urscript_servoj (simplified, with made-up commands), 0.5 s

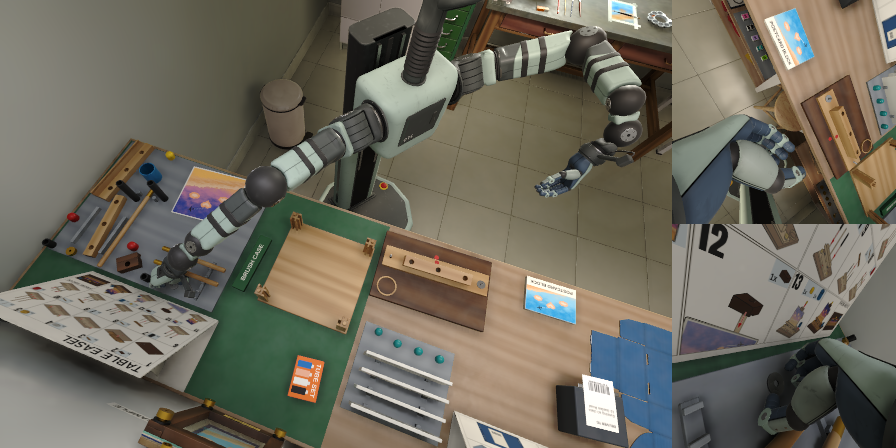R joints 140 66 -71 60 0 -19 38, 84 -835 9, -1 1 -100, -41 -91 -1, 22, tips 13 15 91, 13 63 91, 5 37 62, -8 34 55. L joints 130 49 64 94 55 -52 33, 474 139 244, -32 -91 -28, -39 -14 91, 20, tips 12 -23 105, 18 -55 105, 3 -55 105, -10 -56 102. Torso joints 647. Base. Camera 526 -590 962, -33 26 -91, 55 83 3
right: servoj([2.4372, 1.1544, -1.2308, 1.0521, -0.0034, -0.3322, 0.6703])
right: rq_move(185)
right: set_thumb([0.013, 0.015, 0.091])
right: set_index([0.013, 0.063, 0.091])
right: set_middle([0.005, 0.037, 0.062])
right: set_ring([-0.008, 0.034, 0.055])
left: servoj([2.2608, 0.8620, 1.1094, 1.6415, 0.9663, -0.9106, 0.5679])
left: rq_move(193)
left: set_thumb([0.012, -0.023, 0.105])
left: set_index([0.018, -0.055, 0.105])
left: set_middle([0.003, -0.055, 0.105])
left: set_ring([-0.010, -0.056, 0.102])
set_torso([0.647])
set_base([0.000, 0.000, 0.0000])

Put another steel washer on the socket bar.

right: servoj([2.4265, 1.1692, -1.2135, 1.0414, 0.0000, -0.3252, 0.6653])
right: set_index([0.013, 0.064, 0.091])
left: servoj([2.2603, 0.8605, 1.1102, 1.6413, 0.9658, -0.9101, 0.5695])
left: rq_move(194)
left: set_index([0.018, -0.056, 0.105])
